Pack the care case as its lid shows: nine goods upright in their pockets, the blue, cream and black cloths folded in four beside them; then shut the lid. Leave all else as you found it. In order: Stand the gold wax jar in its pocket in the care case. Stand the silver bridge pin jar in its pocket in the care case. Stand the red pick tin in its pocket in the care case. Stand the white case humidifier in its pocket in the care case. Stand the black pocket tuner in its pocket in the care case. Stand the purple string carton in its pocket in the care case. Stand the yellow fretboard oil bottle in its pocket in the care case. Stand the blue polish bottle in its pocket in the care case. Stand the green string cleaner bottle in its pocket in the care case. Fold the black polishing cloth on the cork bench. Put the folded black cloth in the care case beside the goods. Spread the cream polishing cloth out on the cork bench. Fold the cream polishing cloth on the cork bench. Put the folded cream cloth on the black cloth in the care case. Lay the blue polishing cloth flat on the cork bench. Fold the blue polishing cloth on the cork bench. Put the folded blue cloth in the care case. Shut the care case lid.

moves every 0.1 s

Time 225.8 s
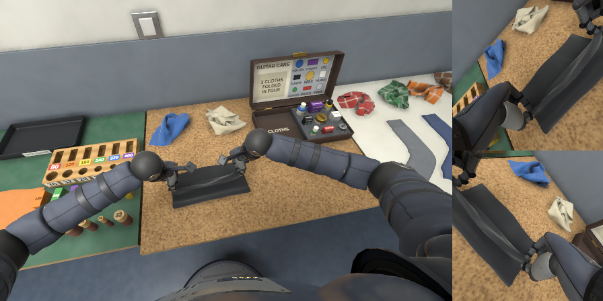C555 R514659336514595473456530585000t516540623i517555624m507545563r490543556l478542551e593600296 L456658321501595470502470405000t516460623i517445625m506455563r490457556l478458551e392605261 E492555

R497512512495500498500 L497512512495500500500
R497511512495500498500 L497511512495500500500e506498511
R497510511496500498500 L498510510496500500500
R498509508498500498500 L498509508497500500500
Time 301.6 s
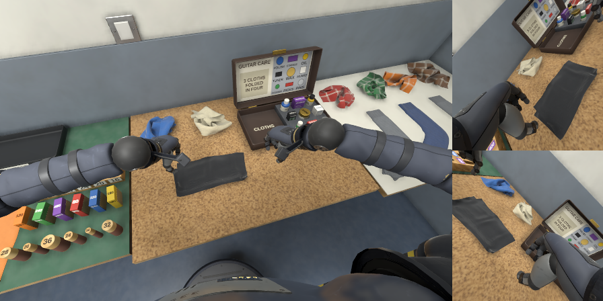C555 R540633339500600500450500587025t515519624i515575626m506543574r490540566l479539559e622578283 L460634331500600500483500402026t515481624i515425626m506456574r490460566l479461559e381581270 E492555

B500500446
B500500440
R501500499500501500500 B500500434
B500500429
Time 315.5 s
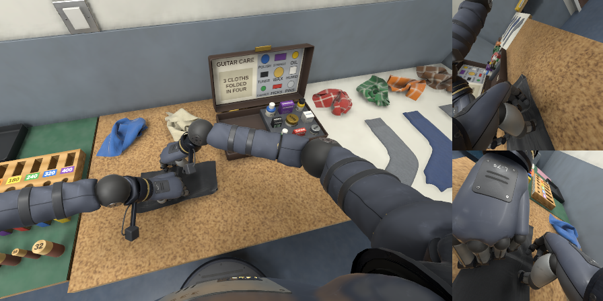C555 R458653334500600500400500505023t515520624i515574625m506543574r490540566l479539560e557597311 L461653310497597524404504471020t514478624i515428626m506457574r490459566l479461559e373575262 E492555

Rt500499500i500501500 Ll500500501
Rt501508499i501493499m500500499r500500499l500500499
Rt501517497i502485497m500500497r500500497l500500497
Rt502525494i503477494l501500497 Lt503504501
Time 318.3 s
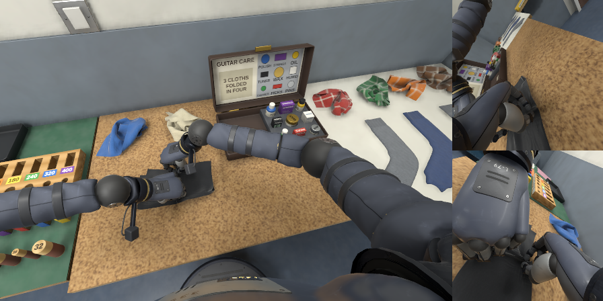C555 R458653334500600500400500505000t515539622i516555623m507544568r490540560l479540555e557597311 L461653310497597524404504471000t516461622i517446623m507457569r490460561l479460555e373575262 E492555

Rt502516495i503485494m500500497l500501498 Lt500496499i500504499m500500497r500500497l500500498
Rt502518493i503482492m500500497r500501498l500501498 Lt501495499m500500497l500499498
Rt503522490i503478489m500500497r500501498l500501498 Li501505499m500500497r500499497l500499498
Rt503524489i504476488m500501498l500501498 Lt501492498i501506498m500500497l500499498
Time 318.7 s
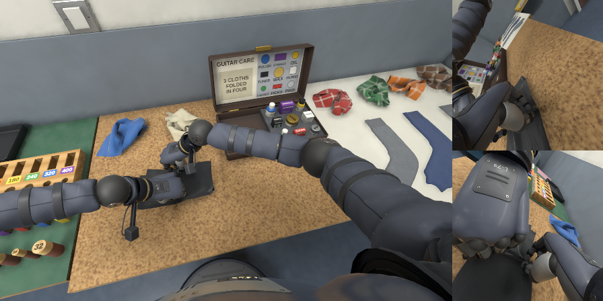C555 R458653334500600500400500505000t515540622i517555623m507544564r490541557l478541552e557597311 L461653310497597524404504471000t516461623i517446623m507456565r490459558l478459552e373575262 E492555

Rt504525488i505475487r499501499 Lt501491497i501508497m500499498
Rt504526488m500501499 Lt501487495i502512495r500499499l500499499
Ri505474486r500501499 Lt502483494i503515494m500499499
Rt504526487r500502499 Lt501487495i502512495r500499499l500499499
Ri505473486 Lt502483493i503516493r499499499
Lt502480491i503519491
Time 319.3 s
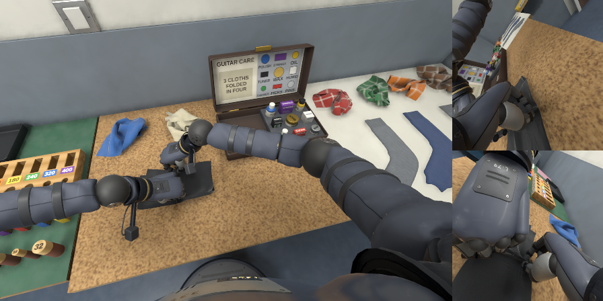C555 R458653334500600500400500505000t515541622i517555624m507545563r490543556l478542551e557597311 L461653311497597524404504471000t517461623i520446624m507455563r490458556l478458551e373575262 E492555

Rt504526487 Lt502477489i503522489r500499500
Ri505473486 Lt502474488i502525487r500499500
Lt504472486i505526486
Rt504527487 Li505527486
Li506527485
Lt504471486
R501502501i506472485 L500500500i505527485
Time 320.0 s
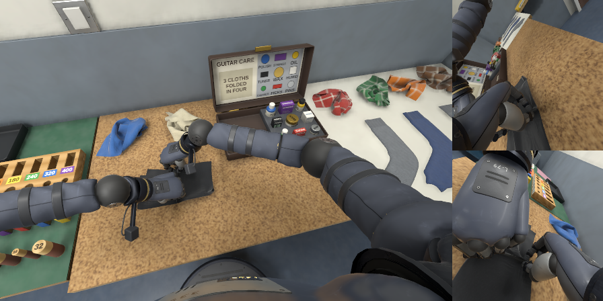C555 R458653334500600500400500505000t514541622i516555624m507545563r490543556l478542551e557597311 L461653310497597524404504471000t515461623i517446624m507455563r490457556l478458551e373575262 E492555

R501498501 L500496500
R501492501t505528486 L500490501i506528485
R501483501 L500482501t503477490i504522490m500499499
R500476500 L500477500t502485494i502514494r500499499
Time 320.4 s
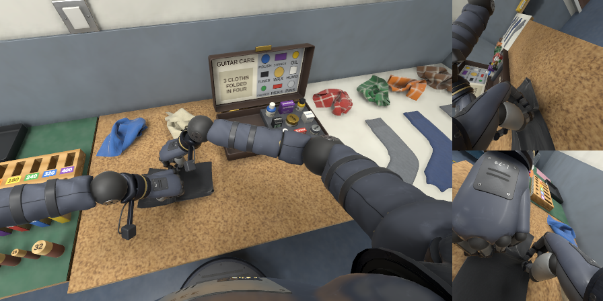C555 R458648334500600500400500505000t514541622i516555624m507545563r490543556l478542551e558596311 L461647310497597524404504471000t515461623i517447624m507455562r490457556l478458551e372573261 E492555

R500474500 L500475499t502487495i502512495
R500474500 L500474500
R500474501 L500474501e496484500
R500475500 L501474500e497484501
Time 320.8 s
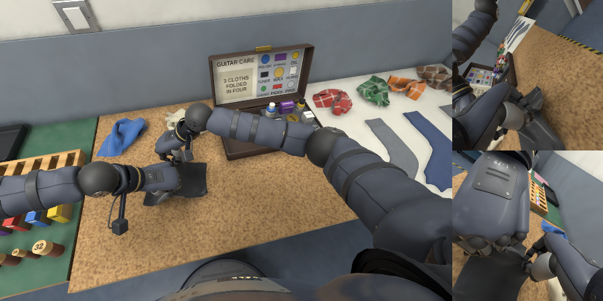C555 R458637334500600500400500505000t514541623i516555624m507545563r490543556l478542551e559592314 L461637310497597524404504471000t515461623i517447624m507454562r490456555l478458550e371567260 E492555

R500475500 L501475500r500501500
R501475500 L501475500
R502474503 L502475502
R504475505 L504476505
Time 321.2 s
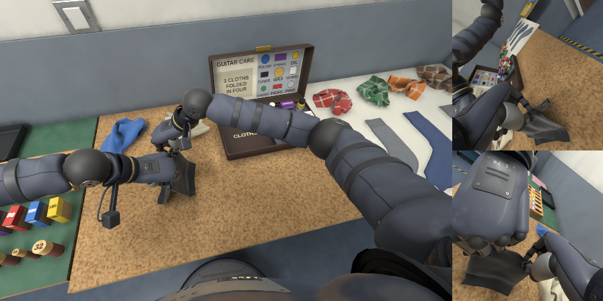C555 R459626335500600500400500505000t514541623i516555624m507545563r490543556l478542551e559587317 L461626311497597524404504471000t515461623i517447624m507454562r490457555l478458550e370562261 E492555

R505476507 L506477506
R506477508 L506476507
R506477507i506472485e504485506 L506476506
R506477507 L506477506m500501501
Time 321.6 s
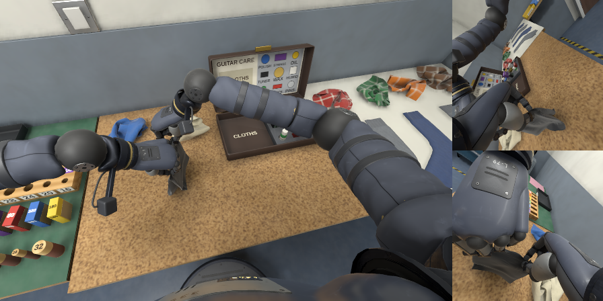C555 R461617338500600500400500505000t514540623i516555624m507545563r490543556l478542551e561582319 L464617313497597524404504471000t515461623i517447624m507454562r490457555l478458550e370558263 E492555

R505481506 L505481505
R503486504 L503487503
Rt505529486 L502493502
R500498501
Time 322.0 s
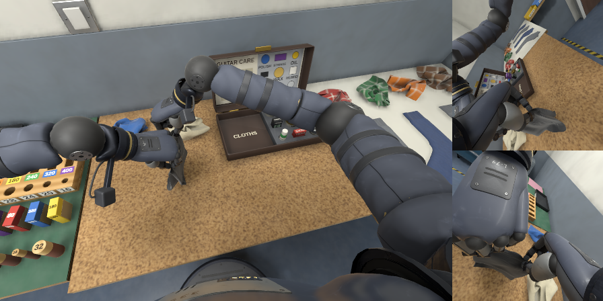C555 R462611339500600500400500505000t514540623i516555624m507545563r490543556l478542551e561578320 L465611315497597524404504471000t515461623i517447624m507455563r490457555l478458550e371555265 E492555

R500500500
Ri506471484
L500500499
hold
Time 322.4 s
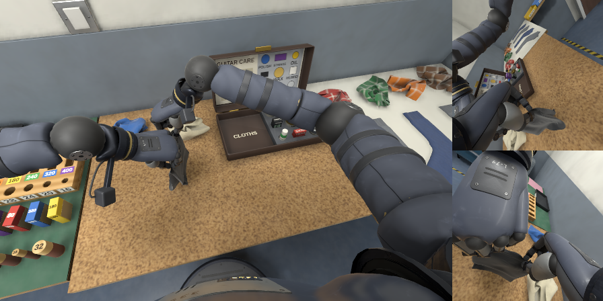C555 R462611339500600500400500505000t514541623i517555624m507545563r490543556l478542551e561578320 L465611315497597524404504471000t515461623i517447624m507455563r490457555l478458550e371555266 E492555

hold
hold
R504500504 L504500504
R508499509 L508499508
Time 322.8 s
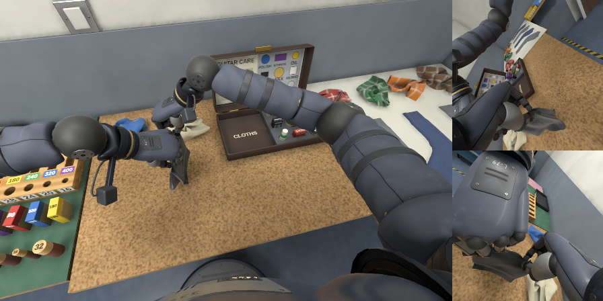C555 R463611341500600500400500505000t514541623i517555624m507545563r490543556l478542551e562578320 L466611316497597524404504471000t515461623i517447624m507455563r490457555l478458550e372556267 E492555

R513499514 L514499514
R517499518 L517499518
R518498520 L519498519500499500500t502484495i502514495e517498525
R518498520500499500500 L519498519t502481493i503517493e516498523
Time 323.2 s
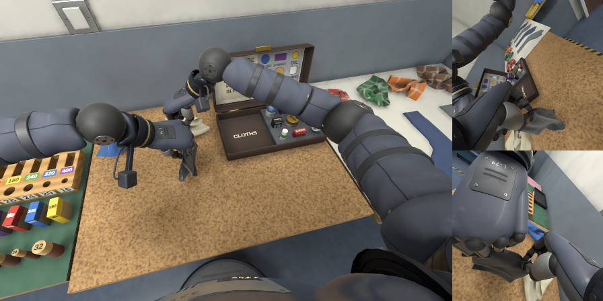C555 R470610348500600500400500505000t514541623i517555624m507545563r490543556l478542551e565577320 L473610323497597523405504470000t514461624i516447625m507455563r490457555l478458550e377555275 E492555

R518498519 L518498519501499500500t503478491i504520491e517498522
R517498519 L518498519t504474488i505524488
R517499519 L518498519500499500500t504471486i505527485
R518498520 L518498519t504473487i505525487
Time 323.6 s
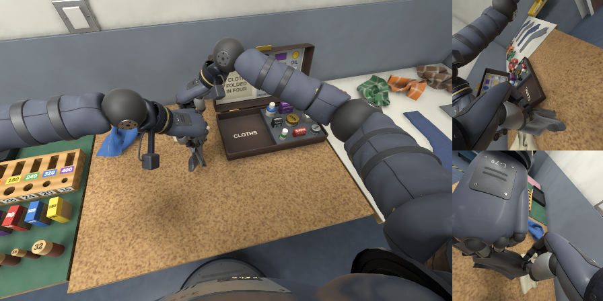C555 R477610356500600500400500504000t514541623i517555624m507545563r490543556l478542551e569576320 L481609332496597523405504469000t514461624i516447625m507455563r490457555l478458550e385555284 E492555

R518498519 L519499519500499500500t503477490i504521490m500499499
R517498519 L519498519t503480492i504518492
R517499519 L518498519t503477490i504521490
R518498520 L518498519501499500500t503479491i504520491
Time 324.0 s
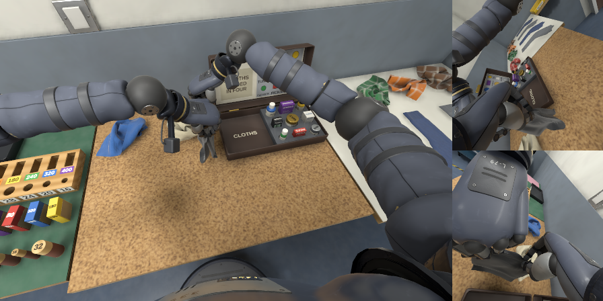C555 R485609364500600500400500504000t514541623i517555624m507545563r490543556l478542551e571575320 L489609340496597523405504468000t514461624i516447625m507454562r490457555l478458550e393555292 E492555

R517498519 L518498519t503477490i504521490
R517498519500499500500 L518498519t504474488i505524488
R517499519 L519499519500499500500t504471486i505527485
R517498519e501492502 L519499518t505468484i506530483
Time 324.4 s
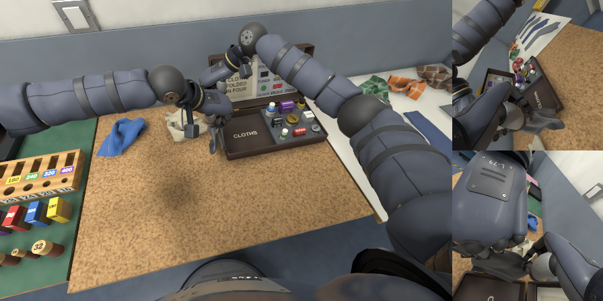C555 R492609372500600499400500504000t514541623i517555624m507545563r490543556l478542551e572574320 L497608348495597523406504467000t515461624i517447625m507454562r490457555l478458550e402555298 E492555

R518498518 L519498517
R520498517 L520498516501499499500
R522500513 L523499513
R524500510 L525500510500499500500e525498511
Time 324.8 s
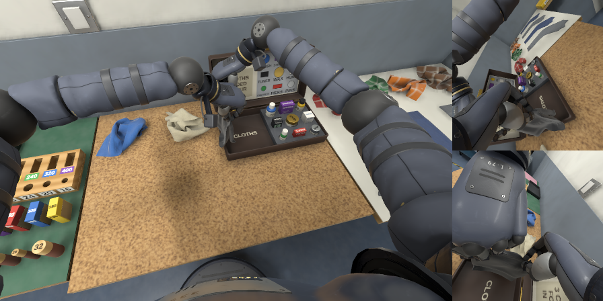C555 R501608379500600500400500504000t514541623i517555624m507545563r490543556l478542551e573572321 L506608355496597523406504466000t515461624i517447625m507454562r490457555l478458550e411556303 E492555

R525501509 L525500508e525497510
R525501508 L526500508501499500500e523499508
R524501508 L525501508t505467484e525500508
R524500509 L525501508500499500500
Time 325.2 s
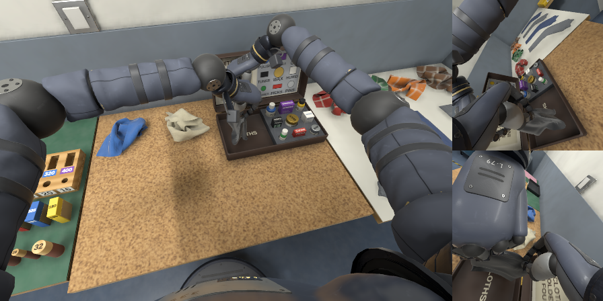C555 R511609382500600500400500504000t514541623i517555624m507545563r490543556l478542551e577571320 L516608358495597524407504465000t515461624i517447625m507454562r490457555l478458550e422555307 E492555

R524500509500499500500 L525500508500499500500
R525501508 L525501508
R525501508 L526501508500499499500t505468483
R524500508 L526500508
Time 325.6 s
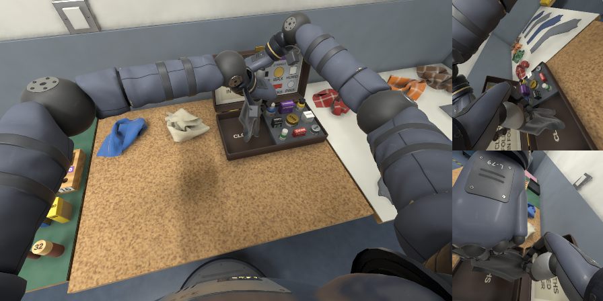C555 R522609386499600500400499503000t514541623i517555624m507545563r490543556l478542551e580570319 L527609362495597523407504463000t514460624i517446625m507454562r490457555l478458550e434556309 E492555

R524500509 L525500508501499500500
R524501508 L524501507501499500500
R521507507 L521507506
R516513505 L517513505
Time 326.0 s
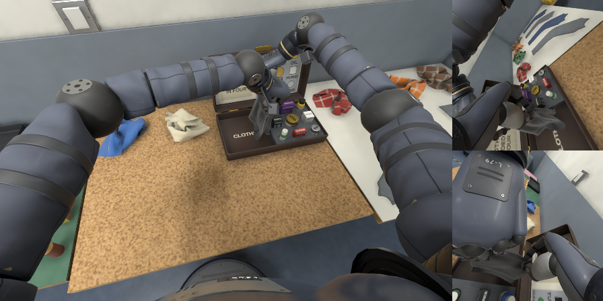C555 R532611389499600500400499503000t514541623i517555624m507545563r490543556l478542551e581570319 L537611365495597523407504462000t514460624i517446625m507454562r490457555l478458550e445558310 E492555

R511520504 L512520503
R508522503 L508523502
R506520501 L506521501
R505514501501500499500 L504515501
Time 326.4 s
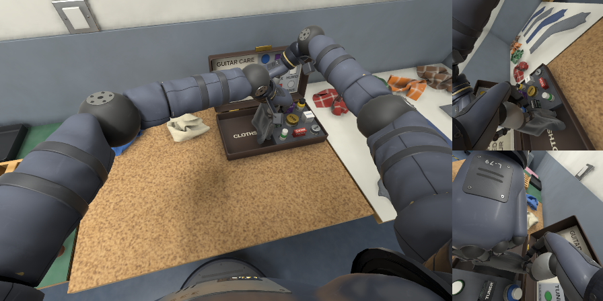C555 R535619390500600500400500503000t514541623i517555624m507545563r490543556l478542551e581572318 L541619366495597523407504462000t514460624i517446625m507454562r490457555l478458550e451563309 E492555

R503508500 L503508499
Lt504474489i505524488
Lt503482493i503517493r500499499
Lt502485494i502514494r500499500
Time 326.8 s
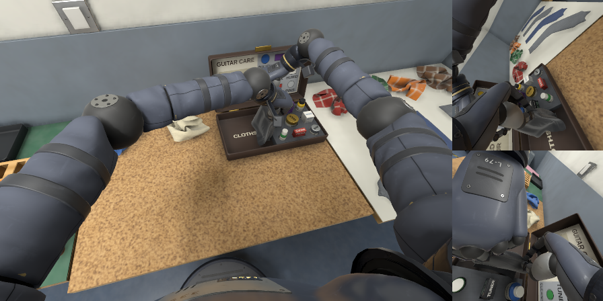C555 R536621390500600500400500503000t514541623i517555624m507545563r490543556l478542551e581573318 L541620366495597524407504462000t515461624i518446625m507454562r490457555l478458550e452564308 E492555

Li502515494
Lt502483494i502516494
Li503516493
Lt503484494i503514494
Li503515494
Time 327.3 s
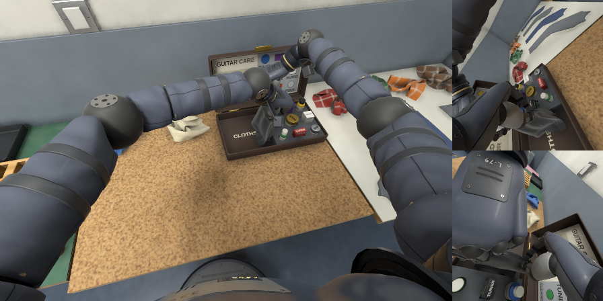C555 R536621390500600500400500503000t514541623i517555624m507545563r490543556l478542551e581573318 L541620366495597524407504462000t515461624i517447625m507454562r490456556l478458550e452564308 E492555

R499500500 L498500500
R496503499 L496503499t502481493i502517493m499501501
R492507498500500499500e498500501 L493507498500500499500t501484494i500515494
R488510498500500498500 L489511497500500498500t501484494
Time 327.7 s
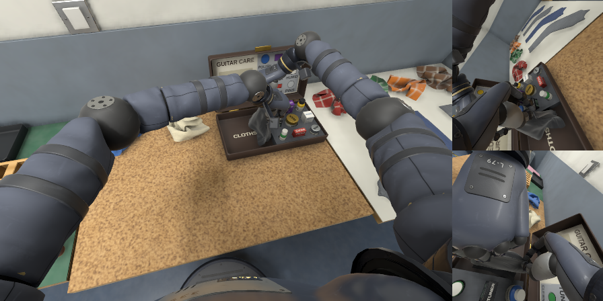C555 R534623390501600500400501503000t514541623i517555624m507545563r490543556l478542551e580574318 L539622366496597524407505462000t511458623i520448625m506455563r490456556l478458550e450565308 E492555

R485512498501500498500 L485513495500500498500t504484493i496514493
R484515496501500498500 L483514496501500498500t508486496i502514494
R484514496501500498500 L484514497501500497500e481518496
R484513496500500498500 L485514496500500497500t506488496e481522494
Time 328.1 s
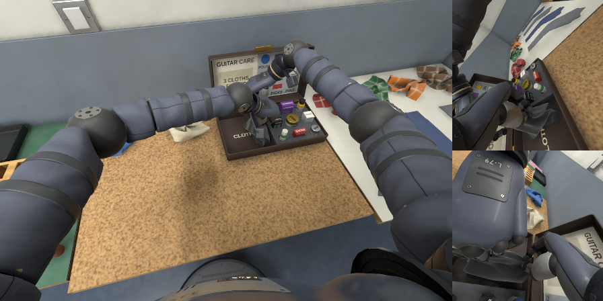C555 R527629388504600501400504503000t514541623i517555624m507545563r490543556l478542551e578576318 L533629364499597525408509463000t507456623i517448625m506455563r490456556l478458550e442570307 E492555

R484514496500500497500 L484513496500500497500t509488496i501514494e481518494
R484514496501500497500 L484513496
R483513496501500498500 L484514497501500498500
R485513496501500498500 L484514496501500497500
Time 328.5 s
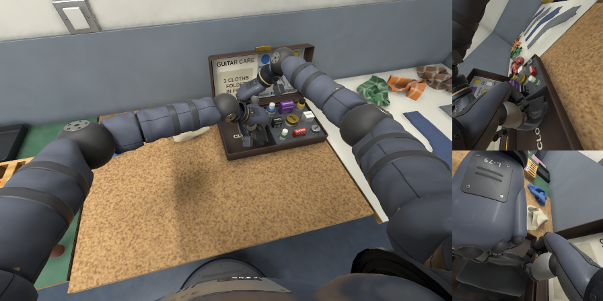C555 R520635387508600502400508503000t514541623i517555624m507545563r490543556l478542551e574578318 L526634363503597526408513463000t506456623i517448625m506455563r490456556l478458550e434576305 E492555

R484513496500500498500 L484513496
R483513496501500497500 L483513496500500498500
R483512496 L483513496500500498500
R483512496501500498500 L483512496500500498500
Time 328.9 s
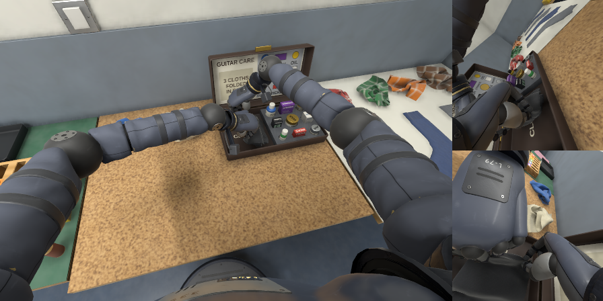C555 R514640385511599503401511503000t514541623i517555624m507545563r490543556l478542551e570581318 L519640361506596526409516463000t506456623i517448625m506455563r490456556l478458550e427581302 E492555

R483511496500500498500 L483511496501500498500
R483511495 L483511496
R484510496500500499500 L483511496500500499500
R487508497 L487508497
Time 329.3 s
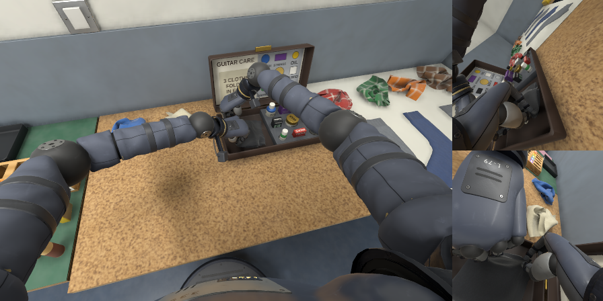C555 R507645384514599503401513503000t514541623i517555624m507545563r490543556l478542551e564582318 L512644360508596527409518463000t506456623i517448625m506455563r490456556l478458550e420583299 E492555

R491505498 L491505498
hold
hold
R500500500
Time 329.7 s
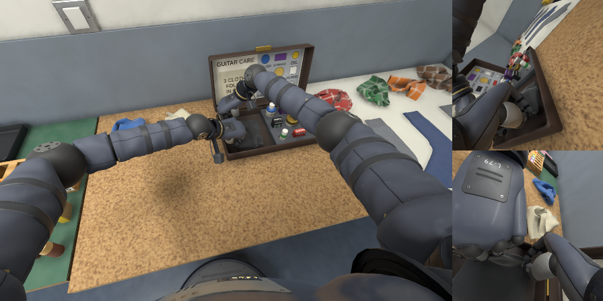C555 R505646383514599503401513503000t514541623i517555624m507545563r490543556l478542551e562583318 L510645359508596526409518463000t506456623i517448625m506455563r490456556l478458550e418584298 E492555

L500500500
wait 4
Lr500501500
Rt503522490i504478489m500500502r500499502l500499501 L500499500t510492498i502510496m500500502r500502502l501501502
R500499500t501508498i501491497m500500504r500499504l500499503 Lt509500500i500501499m500500504r500501504l500501504
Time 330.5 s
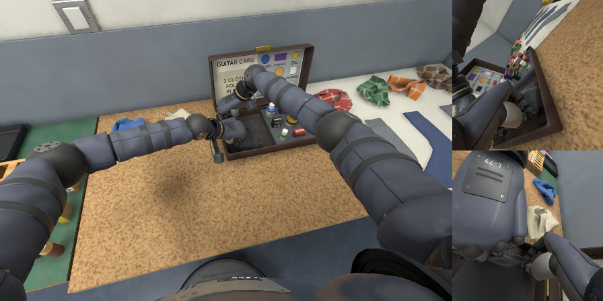C555 R505646383514599503401513503000t514540623i517555624m507545564r490542557l478541552e562583318 L510645359508596526409518463000t507457623i517448625m506455564r490458557l478459551e418584298 E492555

Rt501498501i500501501m500497508r500497507l501497506 Lt508506501i499496500m500502508r500502508l501503508
Rt501496501i499502501m499499509r500498507l501498507 Lt509507502i499494501m500501509r500501505
Rt501496501r500499505 Lt508505502i499495501
Rt501495501i499504500 Lt503505501i499495500m500500502r500500502l500500502
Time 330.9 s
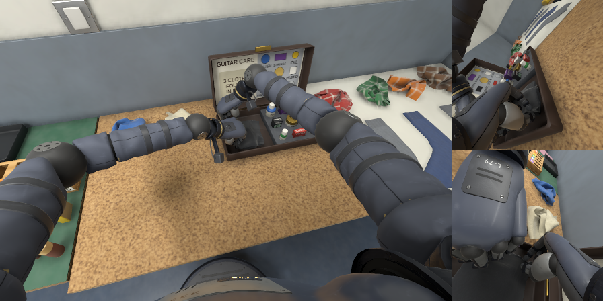C555 R505645383514599503401513503000t515536624i516557626m506543573r490540565l479539559e562583318 L510645359508596526409518463000t516464625i516443626m506457573r490459563l479461559e418584298 E492555

Rt500497500m500500502r500500502 Lt500503500m500500501
Ri500502500m500500501 Li500498500m500500501r500500502
Lr500500502
Rt500498500i500503500 Lt500502500i500498500r500501501
R500499500 L500499500t500502500r500501501
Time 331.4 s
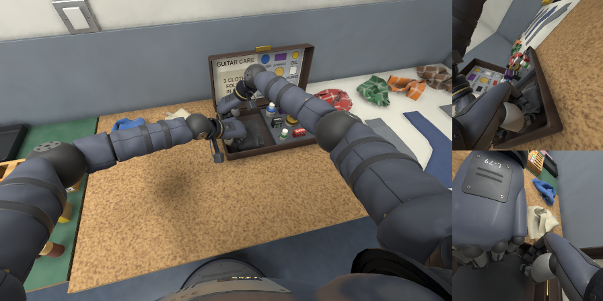C555 R505645383514599503401513503004t515533624i516560625m506544575r490540566l479539559e562583318 L510645359508596526409518463004t515467624i516440625m506456574r490460566l478461560e418584298 E492555

Rt500498500
hold
Rt500497500i499503500 Lt499503500i499496500
Lt500503500
R500499499 L500499499t500502500
